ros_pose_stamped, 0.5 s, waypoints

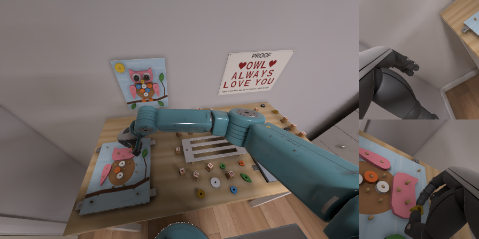R 463 145 65, 0 0 -100, 47 88 0, 4, tips 18 32 107, 19 59 108, 7 44 63. L 282 468 167, 0 0 -100, -98 -17 0, 96, tips 15 12 123, 21 -106 124, 4 -106 125. Base. Head -9 46. Camera 165 -12 519, 69 -10 -72, -15 -99 0
right_pose: {position: {x: 0.4627, y: 0.1449, z: 0.0649}, orientation: {x: 0.244, y: 0.970, z: -0.001, w: 0.001}}
right_gripper: {position: 0.0042}
right_thumb: {thumb_x: 0.0184, thumb_y: 0.0324, thumb_z: 0.1065}
right_index: {index_x: 0.0192, index_y: 0.0592, index_z: 0.1079}
right_middle: {middle_x: 0.0066, middle_y: 0.0441, middle_z: 0.0630}
left_pose: {position: {x: 0.2823, y: 0.4676, z: 0.1669}, orientation: {x: -0.766, y: 0.642, z: 0.000, w: 0.001}}
left_gripper: {position: 0.0960}
left_thumb: {thumb_x: 0.0152, thumb_y: 0.0120, thumb_z: 0.1231}
left_index: {index_x: 0.0212, index_y: -0.1057, index_z: 0.1242}
left_middle: {middle_x: 0.0041, middle_y: -0.1062, middle_z: 0.1253}
base: {forward: 0.0000, left: 0.0000, turn_left: 0.000}
head: {pan: -0.149, tilt: 0.800}

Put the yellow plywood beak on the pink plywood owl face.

right_pose: {position: {x: 0.4501, y: 0.1978, z: 0.0419}, orientation: {x: 0.202, y: 0.979, z: 0.001, w: 0.004}}
right_gripper: {position: 0.0000}
right_thumb: {thumb_x: 0.0187, thumb_y: 0.0376, thumb_z: 0.1034}
right_index: {index_x: 0.0198, index_y: 0.0520, index_z: 0.1041}
right_middle: {middle_x: 0.0066, middle_y: 0.0441, middle_z: 0.0628}
left_pose: {position: {x: 0.2823, y: 0.4676, z: 0.1668}, orientation: {x: -0.766, y: 0.642, z: -0.001, w: 0.001}}
base: {forward: 0.0001, left: 0.0002, turn_left: 0.000}
head: {pan: -0.152, tilt: 0.801}
